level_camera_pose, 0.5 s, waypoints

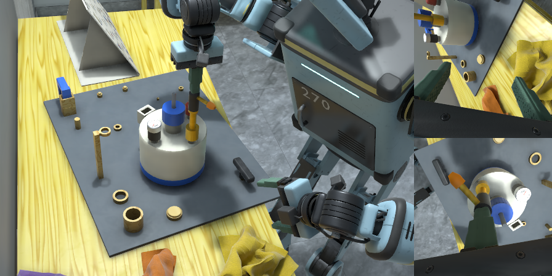R 16 775 1046, -1 100 -1, -93 -1 -36, 0. L 190 877 775, -48 62 62, 38 79 -48, 90. Base. Camera 1911, 4 67 74, 100 -6 0
R504694511499600499407499464000 L547719444452562562538579452090 B500500500

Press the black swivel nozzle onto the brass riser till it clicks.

R504694511500600500407500464000
